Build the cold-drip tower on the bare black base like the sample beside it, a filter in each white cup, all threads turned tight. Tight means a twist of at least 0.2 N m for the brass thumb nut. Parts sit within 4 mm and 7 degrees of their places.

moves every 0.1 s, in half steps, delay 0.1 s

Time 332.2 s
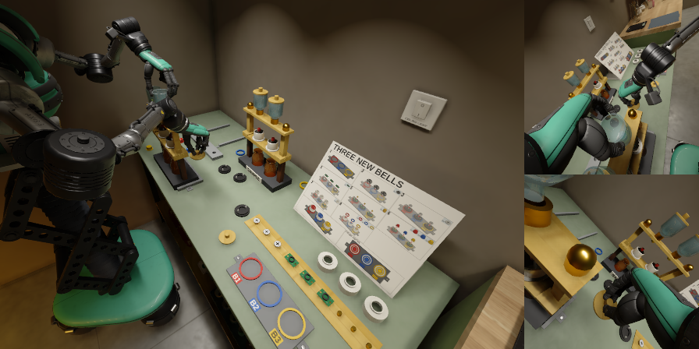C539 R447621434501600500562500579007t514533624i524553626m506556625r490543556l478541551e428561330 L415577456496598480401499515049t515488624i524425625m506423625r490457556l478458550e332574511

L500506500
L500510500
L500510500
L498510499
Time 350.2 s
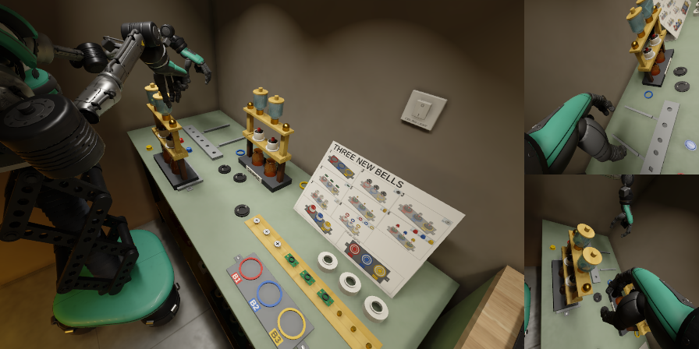C539 R435574429502600501513499599028t515525624i523568625m507568625r490541565l478539559e429545325 L429589535500600499400500498068t515495624i524412626m506412625r490460566l479461559e326566518

R542550411500532500500r500499501
R553558424498530499500
R562566438497528501500
R568574451499524502500
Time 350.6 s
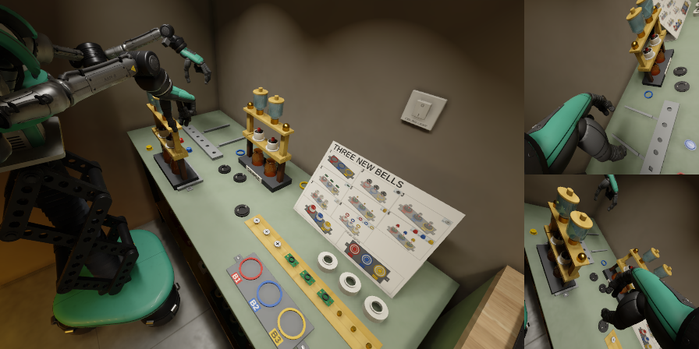C539 R445585411502600500535499594028t515525624i523568625m507568625r490540566l478539559e413535308 L428589535500600499400500498068t515495624i524412626m506412625r490460566l479461559e326566518

R568578462500520500500
R561580463500514500500
R550576463500508500500
R535560469501504498500
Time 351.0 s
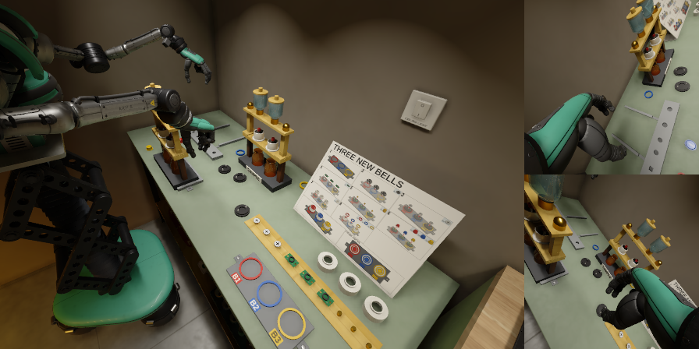C539 R459602402501600500547500588027t515526624i523568625m507568625r490540566l478539559e411534307 L428589535500600499400500498068t515495624i524412626m506412625r490460566l479461559e326566518

R521542478501502498500
R509520488
R503506497
R500500500
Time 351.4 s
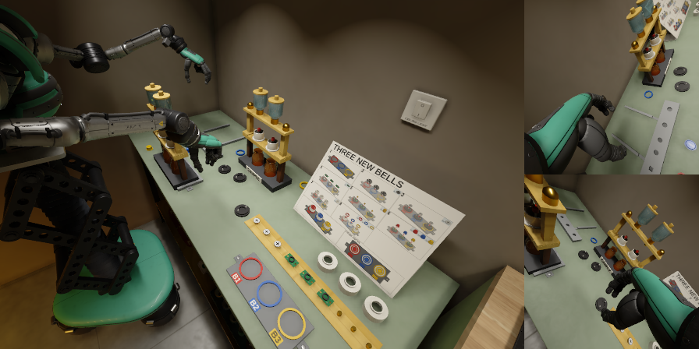C539 R463610397501600500548499588027t515526624i523568625m507568625r490540566l478539559e412535307 L428589535500600499400500498068t515495624i524412626m506412625r490460566l479461559e326566518

hold
hold
hold
hold
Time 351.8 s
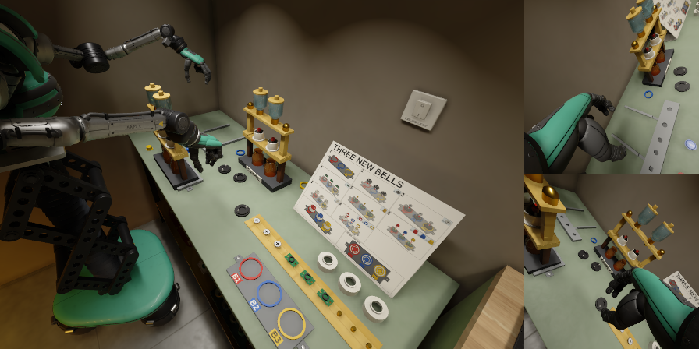C539 R463610397501600500548499588027t515526624i523568625m507568625r490540566l478539559e412535307 L428589535500600499400500498068t515495624i524412626m506412625r490460566l479461559e326566518

hold
hold
hold
hold
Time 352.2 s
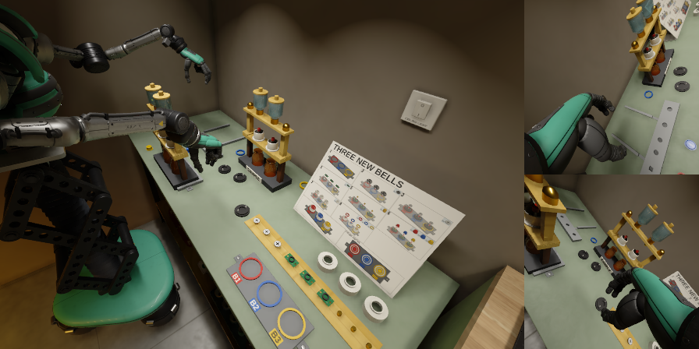C539 R463610397501600500548499588027t515526624i523568625m507568625r490540566l478539559e412535307 L428589535500600499400500498068t515495624i524412626m506412625r490460566l479461559e326566518

done
